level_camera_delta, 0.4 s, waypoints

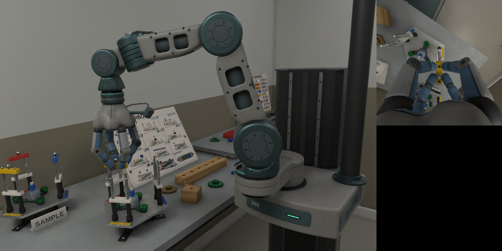R -201 259 756, 0 100 0, -82 0 -57, 22, tips 0 -20 156, 21 0 156, 0 20 156, -21 0 156. Base. Camera 492, -1 22 98, 100 4 0

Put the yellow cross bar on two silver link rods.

R504522498500500500485t500512494i481497490m499481490r519497490
